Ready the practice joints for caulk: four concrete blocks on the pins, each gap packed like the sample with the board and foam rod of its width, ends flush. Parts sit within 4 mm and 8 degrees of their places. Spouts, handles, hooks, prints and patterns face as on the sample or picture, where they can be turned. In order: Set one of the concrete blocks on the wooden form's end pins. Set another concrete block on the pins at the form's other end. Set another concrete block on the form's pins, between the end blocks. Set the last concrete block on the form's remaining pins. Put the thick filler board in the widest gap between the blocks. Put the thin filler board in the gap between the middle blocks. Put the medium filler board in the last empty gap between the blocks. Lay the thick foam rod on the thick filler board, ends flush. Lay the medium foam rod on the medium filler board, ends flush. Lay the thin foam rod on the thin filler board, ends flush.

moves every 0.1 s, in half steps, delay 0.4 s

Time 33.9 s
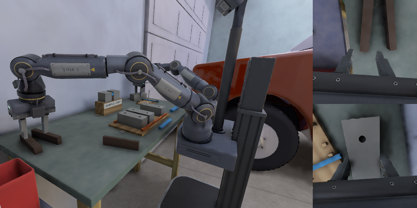C516 R468581581500600500425500566056e541514553 L402572367485598511558500581046e486510383

R504498502 L504496502
hold
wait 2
R502486502
R504470500
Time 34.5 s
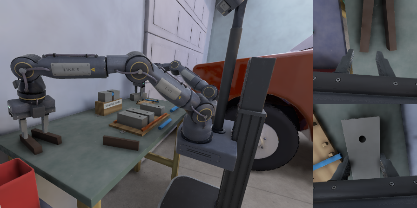C516 R468581582500600500425500566056e541514553 L402572367485598511558500582046e486509383

R502438500
R504414496
R507398481500506502500
R511404459500514502500
R515436431500522500500
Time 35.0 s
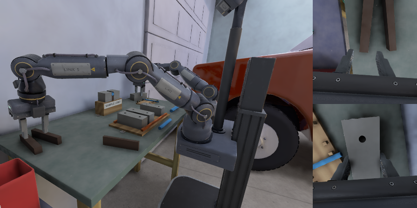C516 R468579582501600500425500567056e541514553 L401572367485598511558500582046e486509383

R521476408500528500500e537444485
R524490398500532500500e539446483 L502498500
R526490396500534500500e532450473
R524490396498534500500
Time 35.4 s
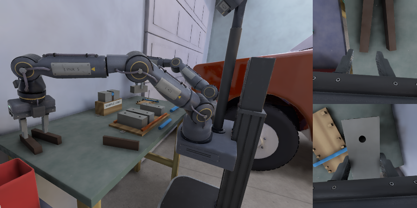C516 R469561578500600500429499570056e543507549 L402572367485598511558500582046e486509383

R524490396498534500500
R524490396500534500500
R524490396500534500500
R524490396500534500500
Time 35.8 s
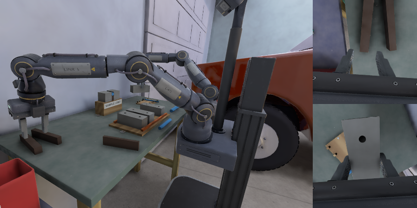C516 R473559556500600501447499585056e551494544 L402572367485598511558500582046e486509383

R524490396500534500500
R524490398498532500500
R524490398498534500500
R524490398500534500500
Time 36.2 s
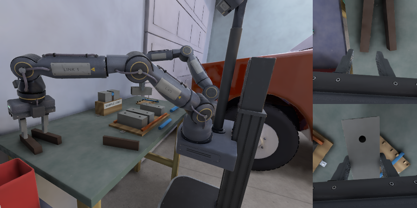C516 R478558534500600501471499596056e556487537 L402572367485598511558500582046e486509383

R524490398500534500500
R524490398500534500500
R524490396500534500500
R522490398500534500500
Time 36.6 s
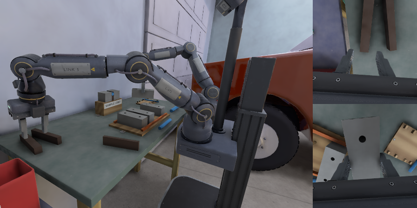C516 R483558511500600500496500600056e557482528 L402572367485598511558500582046e486509383

R522492400498532500500
R521498410498528500500
R518506424500526500500
R512514455500516500500
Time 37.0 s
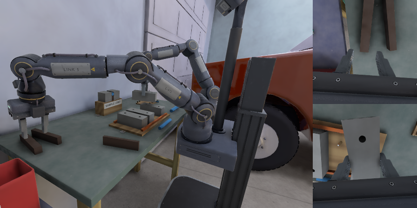C516 R487557489500600501522499598056e557479518 L402572367485598511558500582046e486509383

R505516488
R504508504
R502498504
hold
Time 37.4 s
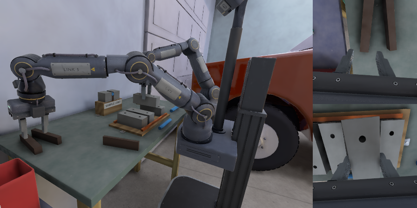C516 R491559468501600500543499590056e555478508 L402572367485598511558500582046e486509383

hold
R502504500
R502516502
R502524502
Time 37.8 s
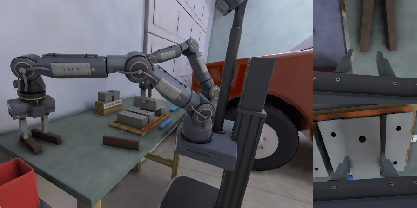C516 R492562467501600500545500589056e554479507 L401572367485598511558500582046e486509383

R502526502500500502500
R502520500
R504514500
R502516500
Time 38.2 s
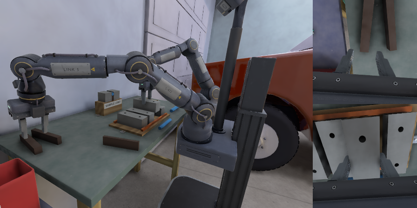C516 R491566467501600500545499589056e553479507 L402572367485598511558500582046e486509383

R504520502
R502520500
R502522500500500500510
R502512500500500500504
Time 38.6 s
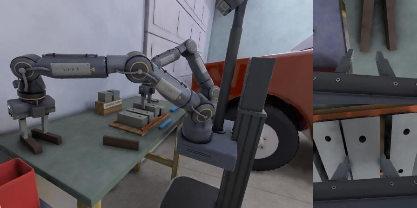C516 R491572467500600501545499589056e552481506 L402572367485598511558500582046e486509383

hold
hold
hold
R504500502
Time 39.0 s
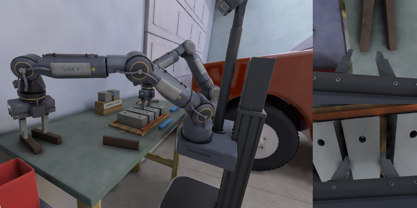C516 R491578467500600500545499589056e549482505 L402572367485598511558500582046e486509383

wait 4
R502486502 L502504502
R502468502 L502512500
R504440502 L504522500
R509424507500496502487 L504528500500502500500
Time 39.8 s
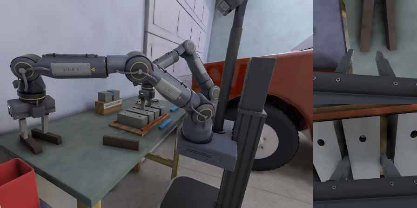C516 R491577467500600500545499589060e549482505 L402572367485598511558500582046e486509383

R526438528500482502500 L504532502
R542466549500470502500 L502532502
R549490560500464502500 L502532502
R551498562502462504500 L502534500
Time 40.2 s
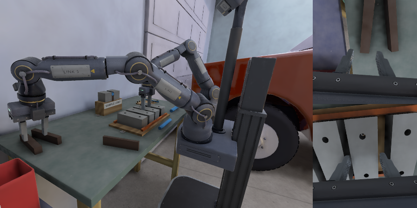C516 R491573467500600501545499589060e552480506 L401574367485598511558500582046e486510382

R551502560502462504500 L502530500
R551504558500462504500 L504522500500500500471
R551504558500462504500 L504510502
R553502560500462502500 L502502502
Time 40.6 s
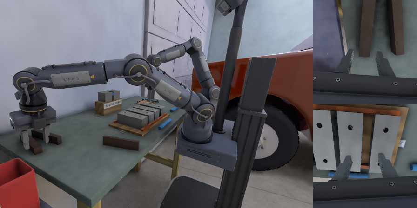C516 R499562476498600500527500596047e562475514 L401582367485598511559500581046e485512382

R553502560500462502500
R551504558500462504500 L502498500
R551504558498462504500
R551502560498462502500
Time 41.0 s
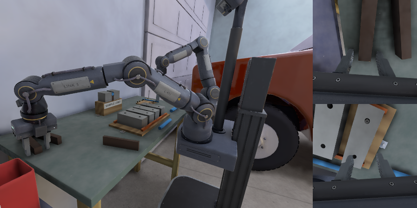C516 R509563488494600500498500600047e575472523 L402588367485598511559500581046e484513381

R551502560500462502500
R551504558500462504500
R553504560498462504500
R553502560498462502500
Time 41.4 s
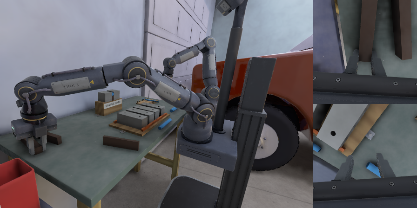C516 R520564501492600497470500595047e590471529 L402588367485598511559500581023e484513381

R553502558498460502500
R553504556498462502500
R553504558498462502500
R551504558498462502500
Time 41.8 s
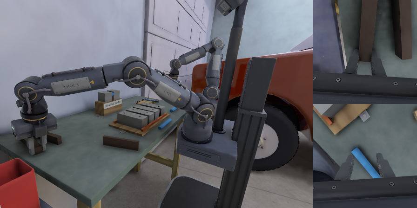C516 R531565514491599494445500583047e605471530 L402588367485598511559500581023e484513381

R548510554498464502500
R542516547498468502500
R526522530498480500500
R513526513
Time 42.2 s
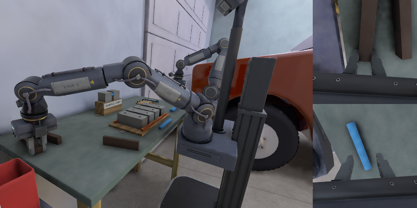C516 R542566526491599490423500564047e617472526 L402588367485598511559500581023e484514381

R504518502
hold
hold
hold
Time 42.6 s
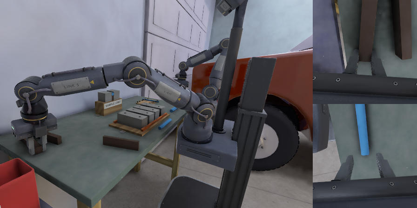C516 R550569536492599486411500546047e619472524 L402588367485598511559500581023e484514381

L502484502
L502466502
L502438500
L506418502
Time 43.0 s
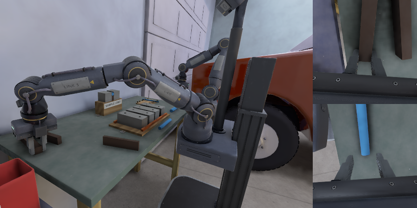C516 R550571536493599486411500546047e618472525 L402588367485598511559500581023e484514381

L524412518
L545422539500498498500
L567446557500496496500
L580476568502498494500
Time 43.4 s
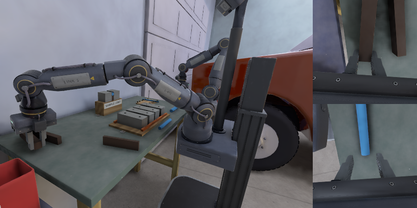C516 R550571536493599486411500546047e618472525 L402581367485598511559500581023e485512382

L586490573502498494500
L588492573502496494500
L590492575502496494500
L588492575502498494500
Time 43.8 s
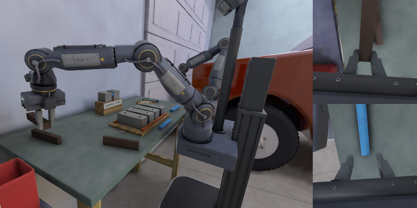C516 R550571536493599486411500546047e618472525 L410566374486599510557499582023e494497385

L586492573502498494500
L588490575502496494500
L586490571502496496500
L586492571504496494500
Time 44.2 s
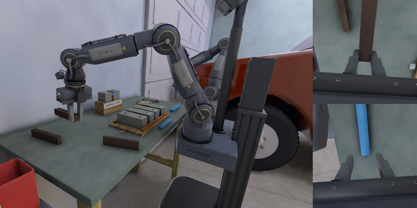C516 R550571536493599486411500546047e618472525 L428564390490599511555497583023e509483388

L586492575
L586492573502498494500
L586490573502496494500
R502500500 L586490573502496494500
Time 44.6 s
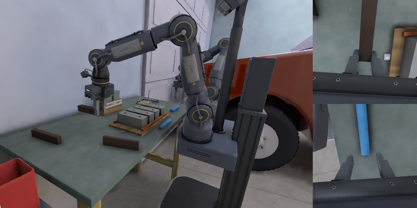C516 R550571536493599486411500546047e618472525 L447563406493599511553494585023e523475389

L586492573502496494500
L586492571504496494500
L586492573504498494500
L584492572502498494500
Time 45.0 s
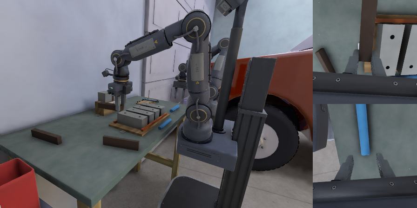C516 R550571536493599486411500546047e618472525 L465561422497599512550491586023e534472388

L586492573502496494500
L584490574504496494500
L584490574504496496500
L586492573504496496500
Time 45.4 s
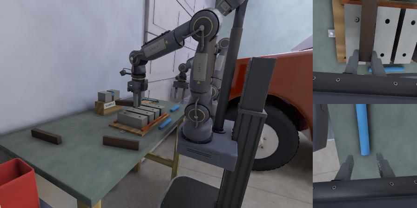C516 R550571536493599486411500546047e618472525 L484560438500599513548488587023e541472386

L578500568504496494500
L569508559
L541516535
L517522513502500498500
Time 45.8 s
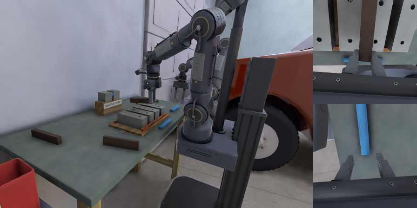C516 R550571536493599486411500546047e618472525 L502558454503599514545486588023e542472386

L504516504
hold
hold
hold
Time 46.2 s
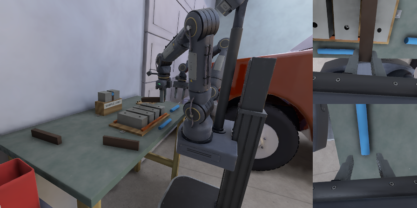C516 R550572536493599486411500546047e618472525 L516560466506599515543484589023e537471389

hold
L500500498
L500500496
L500500496
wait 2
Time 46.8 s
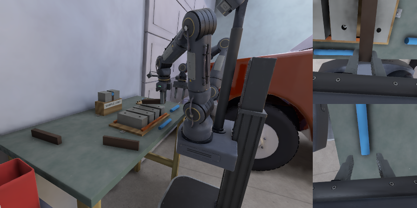C516 R550572536493599486411500546047e618472525 L516562467507599516542483589023e536471390

L500504498
L500510498500498500500
L502516498
L502516498
L500512498
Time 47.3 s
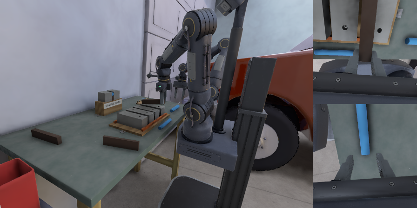C516 R550572536493599486411500546047e618472525 L516562466507599516542483589023e536471390

L498504496
L498502494
L498502494498500500500
L500502494496500502500
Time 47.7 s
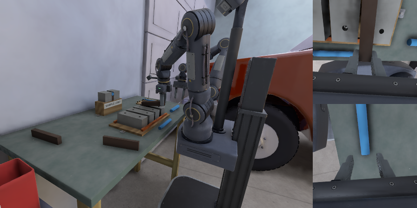C516 R550572536493599486411500546047e618472525 L516565466507599516542483589023e535471391

L502504496492498503500
L502508498488498505500
L502512500485500509500
L502516500483502511500
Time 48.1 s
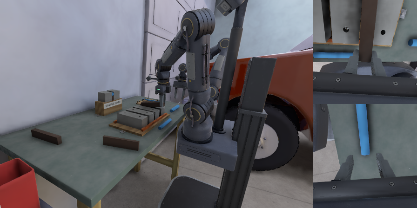C516 R550572536493599486411500546047e618472525 L515566466507598516543483589023e534471391

L504522500485502511500
L504538500493500511500e470504528
L504550500501500508500
L504548498504500506500
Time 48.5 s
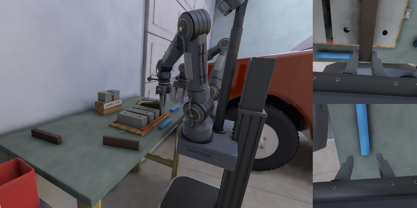C516 R550572536493599486411500546047e618472525 L516568466502600508544491589023e531471394

L504538498505500508500
L502522498
L502510500502500502510
L500502500500500500506
